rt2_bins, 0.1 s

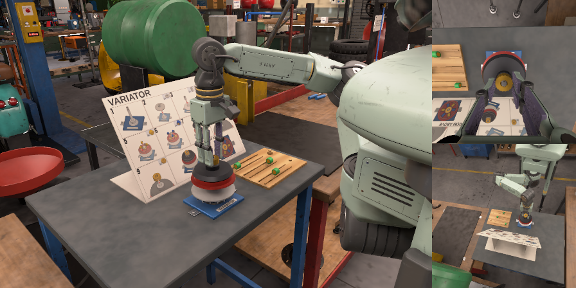R 619 68 141, 0 0 -100, -15 99 0, 32. Camera 11 487 500, 74 -53 -41, -59 -81 -3

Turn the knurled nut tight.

0 128 128 128 128 128 85 210
